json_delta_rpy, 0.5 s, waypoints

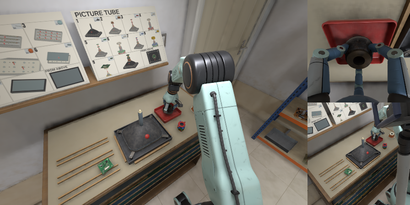R 509 -245 64, 12 0 -99, 50 86 6, 46, tips 0 -31 146, 28 16 146, -26 15 145. Base. Camera 47 165 662, 63 -40 -67, -54 -84 0

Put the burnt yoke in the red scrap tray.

{"arm": {"position": {"x": 3.4, "y": 0.6, "z": -27.6}, "rotation": {"roll": -0.2, "pitch": 6.6, "yaw": 0.0}, "grip": 0.22, "thumb": {"thumb_x": 0.0, "thumb_y": 16.6, "thumb_z": -5.4}, "index": {"index_x": -19.5, "index_y": -11.1, "index_z": -7.7}, "middle": {"middle_x": 18.9, "middle_y": -10.5, "middle_z": -8.3}}}
